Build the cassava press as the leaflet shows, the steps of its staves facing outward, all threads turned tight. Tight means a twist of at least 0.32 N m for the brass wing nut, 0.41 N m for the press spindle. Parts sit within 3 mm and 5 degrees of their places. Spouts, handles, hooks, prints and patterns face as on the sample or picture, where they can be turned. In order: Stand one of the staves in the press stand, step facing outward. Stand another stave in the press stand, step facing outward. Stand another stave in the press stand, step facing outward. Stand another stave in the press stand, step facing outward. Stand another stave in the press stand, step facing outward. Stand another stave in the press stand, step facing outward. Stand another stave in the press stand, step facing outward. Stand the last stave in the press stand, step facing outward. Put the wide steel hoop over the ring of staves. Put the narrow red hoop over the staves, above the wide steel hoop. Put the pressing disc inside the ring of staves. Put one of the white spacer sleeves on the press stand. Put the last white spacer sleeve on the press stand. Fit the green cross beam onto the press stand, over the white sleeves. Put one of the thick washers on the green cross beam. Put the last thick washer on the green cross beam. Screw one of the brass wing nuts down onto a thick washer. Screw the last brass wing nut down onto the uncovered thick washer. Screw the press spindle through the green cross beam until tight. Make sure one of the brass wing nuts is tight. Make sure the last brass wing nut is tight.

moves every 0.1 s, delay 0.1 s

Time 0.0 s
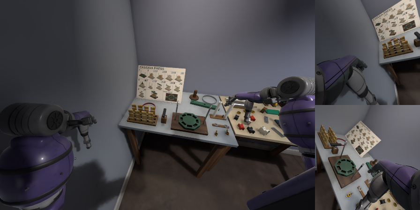C540 R597590345500600500470500595096t515488623i521606624m504606625r487607622e604580260 L432588313500600500530500405096t515512623i521394624m504394625r487393622e431598244

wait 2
Li501500500r500511501
Li502500500m501500500r500542494
Li502500500m502500500r502563467
Lr503550448
Lr502522457
Lr501502478
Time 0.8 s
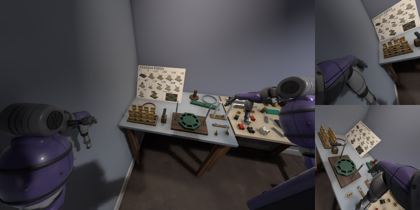C540 R597590345500600500470500595096t515488623i521606624m504606625r487607622e604580260 L432588313500600500530500405096t515512623i523394624m506394625r490460580e431598244

Lr500500492
Lr500500496
hold
B501497500
B502493499
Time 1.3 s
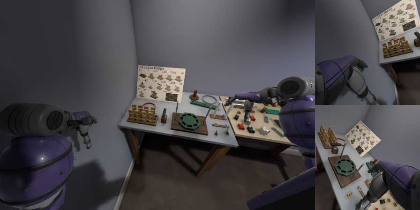C540 R597590345500600500470500595096t515488623i521606624m504606625r487607622e605580261 L432588313500600500530500405096t515512623i523394624m506394625r490460566e431598244

B504490499
B505487499
B506484498
B506481498
B507478498
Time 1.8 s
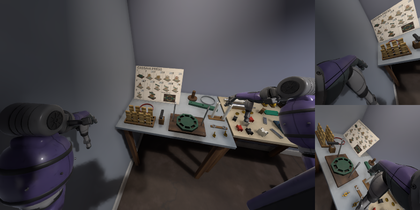C540 R597590345500600500470500595096t515488623i521606624m504606625r487607622e606580261 L432588313500600500530500405096t515512623i523394624m506394625r490460566e432598245

B508476498
B510473497
B510471497
B511469496
B511467496
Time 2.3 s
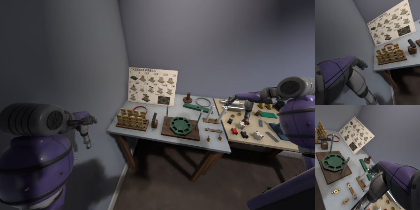C540 R597590345500600500470500595096t515488623i521606624m504606625r487607622e606580261 L432588312500600500530500405096t515512623i523394624m506394625r490460566e433598245

B512465496
B513464497
B514463496
B514461496
B513460496
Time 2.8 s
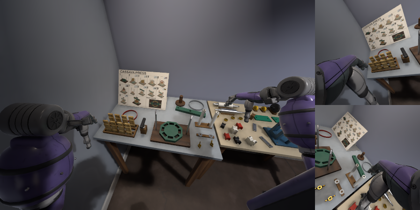C540 R597590345500600500470500595096t515488623i521606624m504606625r487607622e606580262 L432588313500600500530500405096t515512623i523394624m506394625r490460566e433598246

B513460496
B514460496
B514460496
B514461496
B514461495
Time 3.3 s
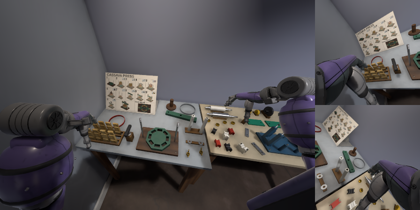C540 R597590345500600500470500595096t515488623i521606624m504606625r487607622e606580261 L432588312500600500530500405096t515512623i523394624m506394625r490460566e433598245

B513462496
B512463496
B512464496
B512466496
B511469497
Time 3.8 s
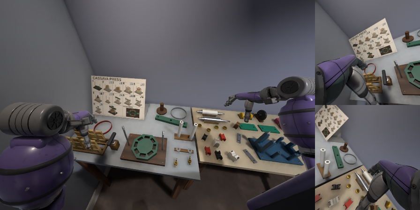C540 R597590345500600500470500595096t515488623i521606624m504606625r487607622e604580260 L432588313500600500530500405096t515512623i523394624m506394625r490460566e431598244

B511471497
B510472497
B509474497
B508477498
B507480498
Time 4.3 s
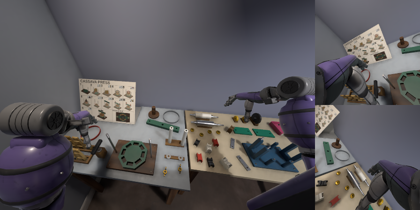C540 R597590345500600500470500595096t515488623i521606624m504606625r487607622e605580261 L432588312500600500530500405096t515512623i523394624m506394625r490460566e432598245

B506484498
B505487499
B504489499
B502492499
B501495499
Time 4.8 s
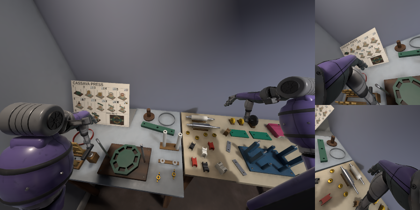C540 R597590345500600500470500595096t515488623i521606624m504606625r487607622e604580260 L432588312500600500530500405096t515512623i523394624m506394625r490460566e431598244

hold
hold
L493503500t500499500i500503501m500501500e490499495
L485506499500501500500t500494501i500510501m500507500e480497489
L471510498500503500500t500489501i500514501m500512500e477498482
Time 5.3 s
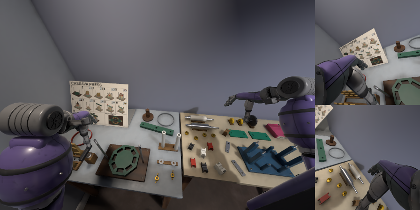C540 R597590345500600500470500595096t515488623i521606624m504606625r487607622e604580260 L430589312500600500530500404096t515511623i523396625m506395625r490460566e427597242

L458515498500505500500t500485501i501512500m500512500
L448519498500507500500t500488500i501511500m500512500
L440522497500510500500t500488500i500511500m500512500
L437523497501511500500t500487500i500511500m500512500
L438522497501511500500t500487500i500511500m500512500
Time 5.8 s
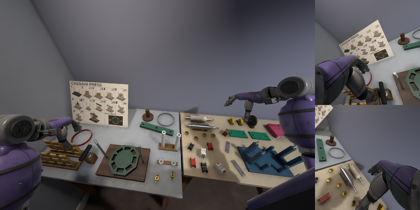C540 R597590345500600500470500595096t515488623i521606624m504606625r487607622e604580260 L404598311500600499516499401061t515492624i524417626m506414625r490460566e414595229

L439521497500510500500t500489500i500512500m500512500
L439522497500510500500t500491500i500513500m500512500e480486496
L438523497501511501500t500491500i500508500m500512500e480484501
L439523497501511501500t500490500i500506500m500505500e479480506
L444520497500508501500t500497500m500505500e480478511
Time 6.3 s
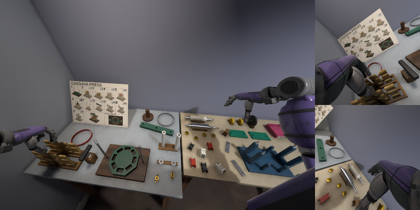C540 R597590345500600500470500595096t515488623i521606624m504606625r487607622e604580260 L371610309500600500496500400027t515475625i524434626m506433626r490460566e402587228

L452517497500506501500t500496500
L467513498500504501500t500493498i499505499m500505499r500500499
L479508499t500498500i500501500m500501500r500499500
L491504500r500499500
L497501500t500502501r500500501
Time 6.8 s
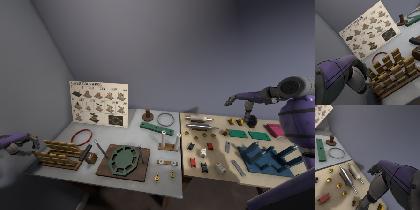C540 R597590345500600500470500595096t515488623i521606624m504606625r487607622e604580260 L352617308500600500488500401016t515468624i523438625m506438625r490459566e396579233

Li500499500r500501500
hold
hold
L501504500
L501509500
L500513500
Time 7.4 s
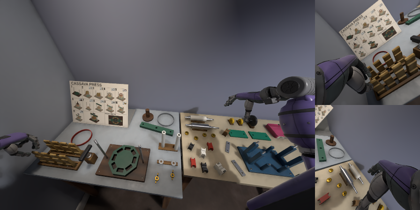C540 R597590345500600500470500595096t515488623i521606624m504606625r487607622e604579260 L352619308500600500488500401018t515470625i524437626m506437625r490460566e396579233

L500514500t500496500i500503500m500503500
L500513500t500494500i500506500m500505500
L500509500t500494500m500505500
Lt500494500i500506500m500505500
L500501500t500495500i500506500m500505500
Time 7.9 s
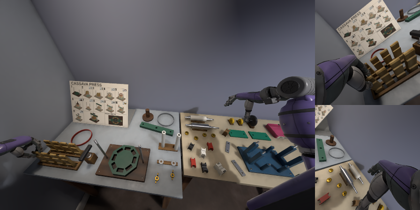C540 R597590345500600500470500595096t515488623i521606624m504606625r487607622e604580260 L352625308500600500488500401006t515464625i524443626m506442626r490460566e398580233

Lt500500499i500501500m500503500
Lt500498499i499501499m500501499
Lr500499499
Li500501499m500500499
L500499500r500500499
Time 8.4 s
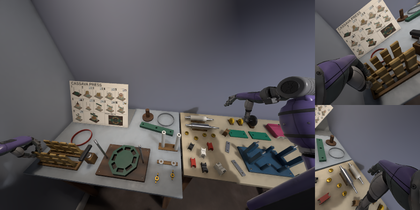C540 R597590345500600500470500595096t515488623i521606624m504606625r487607622e604580260 L352625308500600500488500401005t515464625i524444626m506443625r490459565e398580233

L500493500
L500485500
L501470500500501500500
L502457501500503500500
L507446505500508500500
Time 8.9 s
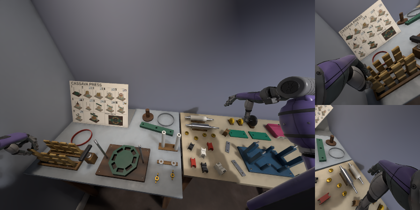C540 R597590345500600500470500595096t515488623i521606624m504606625r487607622e604580260 L352613308499600500486500401005t515464625i524444625m506443625r490460565e395577233

L513442508500513499500
L522443513500518499500
L531449518500521500500
L541463524500524500500
L548475528499526500500
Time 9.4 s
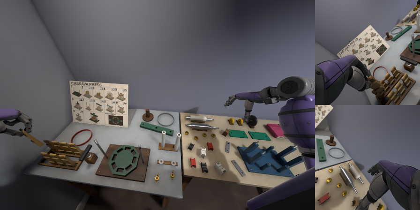C540 R597590345500600500470500595096t515488623i521606624m504606625r487607622e604580260 L366585317499600500454500411005t515464625i524444625m506443625r490460565e392566244

L553487530499528499500
L557495530500530499500
L559499525501531499500e517491528
L561500520501533500500e513488523
L561500512500536500500e509485519
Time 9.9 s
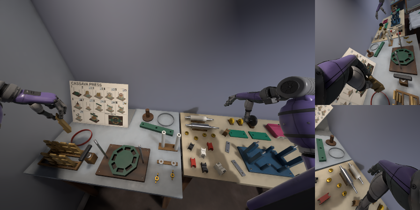C540 R597590346500600500470500595096t515488623i521606624m504606625r487607622e604580260 L393582330500600500417500444005t515464625i524444625m506443625r490460565e399561257

L560501505500537499500e508484517
L556500499500537499500e508484516
L552500494500537499500e508483515
L549501490499538499500e508483515
L546501488500539499500e510482515
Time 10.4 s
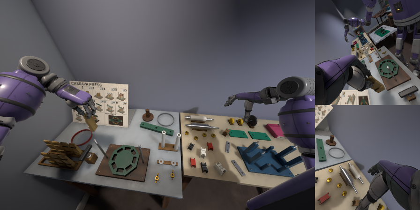C540 R597590345500600500470500595096t515488623i521606624m504606625r487607622e604580260 L426582330500600500402499518005t515464625i524444625m506443625r490460565e405551268

L541504488500538499500e512482515
L538506488500537499500e515481516
L535511489499537500500e518482517
L532514490500538500500e521481518
L527519491500538500500e523483517
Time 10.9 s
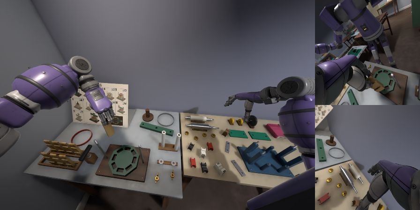C540 R597590345500600500470500595096t515488623i521606624m504606625r487607622e604579260 L445586325500600500432500573005t515464625i524444625m506443625r490460565e411543275

L522521493500538500500e526484516
L519529493499538500500e528490515
L516534494499536500500e527501512
L512540496500530500500e523513508
L508541498500523499500
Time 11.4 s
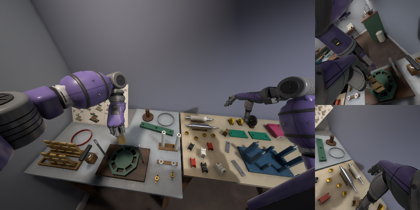C540 R597590345500600500470500595096t515488623i521606624m504606625r487607622e604580260 L455600321500600500494500600005t515464625i524444625m506443625r490460565e425537283

L504533499500514500500
L502521499
L500510500501501500500
L500503500
hold
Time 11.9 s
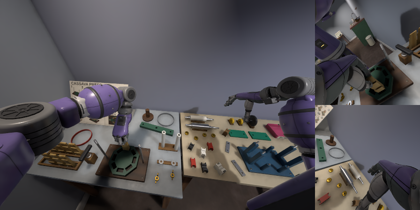C540 R597590345500600500470500595096t515488623i521606624m504606625r487607622e604580260 L457613321500600500512500599005t515464625i524444625m506443625r490460565e431545285

hold
hold
hold
hold
L500500500501499499500
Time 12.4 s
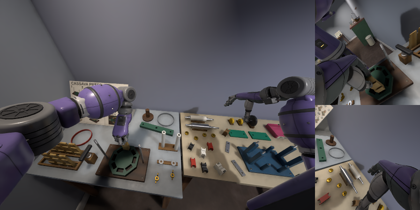C540 R597590345500600500470500595096t515488623i521606624m504606625r487607622e604580260 L457613321500600500512500599005t515464625i524444625m506443625r490460565e431545285

L501500499502498499500
L501500499503497498500
L500500499503497498500
hold
hold
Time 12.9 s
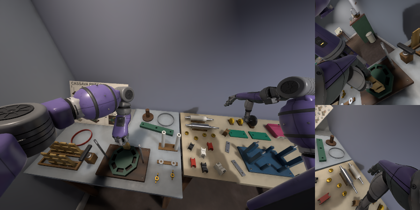C540 R597590345500600500470500595096t515488623i521606624m504606625r487607622e604580260 L458613320502600504508496600005t515464625i524444625m506443625r490460565e427544283

hold
hold
hold
L500501501
L500502502
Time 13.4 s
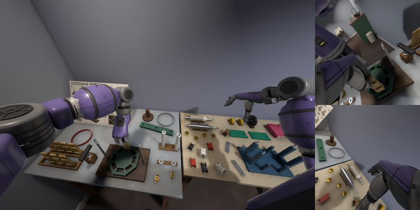C540 R597590345500600500470500595096t515488623i521606624m504606625r487607622e604580260 L458613320503600504508496600005t515464625i524444625m506443625r490460565e427544284

L500503501
L500503500
L500505500
L500506500
L500505500
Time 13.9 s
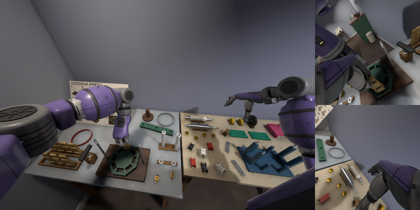C540 R597590345500600500470500595096t515488623i521606624m504606625r487607622e604580260 L458615321503600504508496600005t515464625i524444625m506443625r490460565e428545284

L500505500
hold
hold
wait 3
L500498500
L500496500
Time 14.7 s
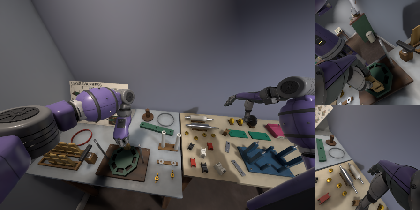C540 R597590345500600500470500595096t515488623i521606624m504606625r487607622e604580260 L458616321502600504508496600005t515464625i524444625m506443625r490460565e428546284

L500496500
hold
hold
hold
hold
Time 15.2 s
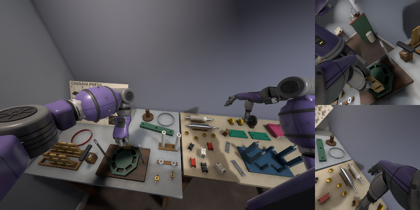C540 R597590345500600500470500595096t515488623i521606624m504606625r487607622e604580260 L458615321502600504508496600005t515464625i524444625m506443625r490460565e428546283

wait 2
L500500499
L500500499499500500500
L500501499
L500503499
L500505500
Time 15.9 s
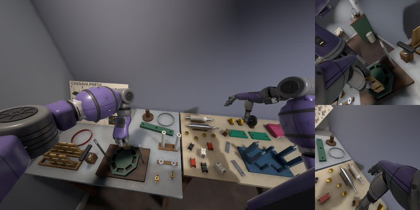C540 R597590345500600500470500595096t515488623i521606624m504606625r487607622e604580260 L458616320503600503508497600005t515464625i524444625m506443625r490460565e428546283

L500506500
L500505500
L500504500
hold
hold
